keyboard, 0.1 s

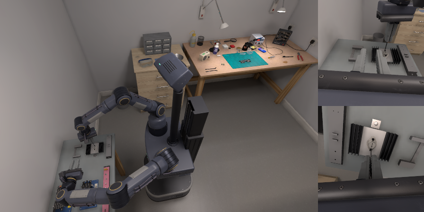R -487 1056 583, 0 100 0, -88 0 -47, 2. L -527 1006 414, -18 25 95, 98 0 18, 20. Base. Camera 1150, 0 75 66, 100 0 0

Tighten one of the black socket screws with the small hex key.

R> q13 x2
